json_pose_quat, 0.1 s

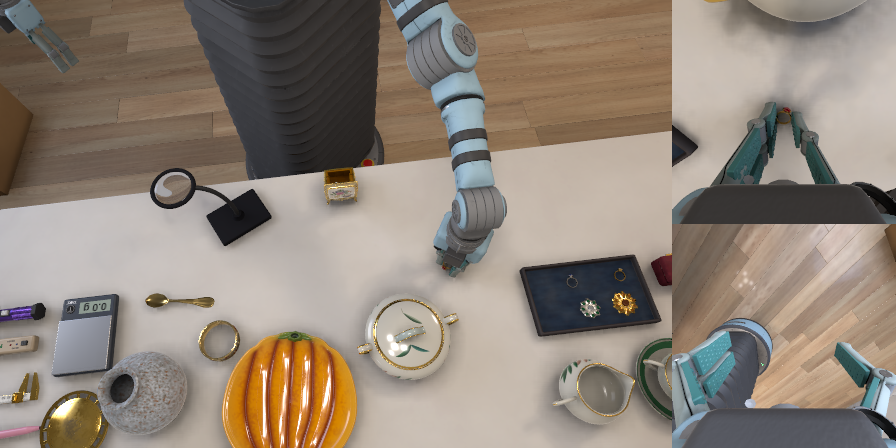R 429 -354 100, 0 0 -100, 0 -100 0, 120. L 264 629 19, 0 0 -100, 21 -98 0, 19. Camera 601 668 844, -29 -29 -91, -63 78 -5
{"right": {"position": [0.429, -0.354, 0.100], "rotation": [0.000, 1.000, 0.000, 0.000], "gripper": 0.120}, "left": {"position": [0.264, 0.629, 0.019], "rotation": [0.001, 0.995, 0.104, -0.002], "gripper": 0.019}}

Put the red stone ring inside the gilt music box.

{"left": {"position": [0.265, 0.624, 0.033], "rotation": [-0.002, 0.993, 0.117, 0.001], "gripper": 0.015}}
